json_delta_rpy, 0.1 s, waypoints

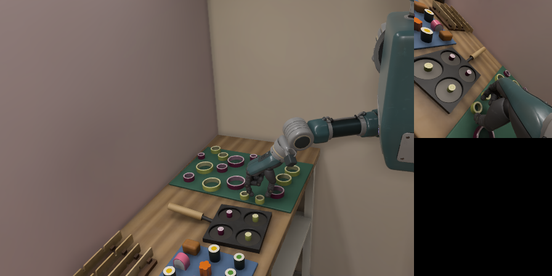R 387 -220 42, 2 -1 -100, 98 18 2, 19, tips 15 23 125, 15 71 126, 6 44 74, -10 40 66, -21 39 60. Base. Camera 149 622 660, 38 -82 -43, -92 -38 -9

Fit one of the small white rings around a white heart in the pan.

{"arm": {"position": {"x": 0.0, "y": 0.0, "z": -14.0}, "rotation": {"roll": -0.1, "pitch": 0.0, "yaw": -0.4}, "grip": 0.08, "thumb": {"thumb_x": 0.0, "thumb_y": 7.0, "thumb_z": 0.0}, "index": {"index_x": 0.0, "index_y": -7.0, "index_z": 0.0}, "middle": {"middle_x": -0.1, "middle_y": -0.1, "middle_z": -0.5}, "ring": {"ring_x": 0.0, "ring_y": 0.0, "ring_z": -1.3}, "little": {"little_x": -0.2, "little_y": 0.0, "little_z": -0.5}}, "base": {"forward": -0.1, "left": -1.1, "turn_left": 0.0}}
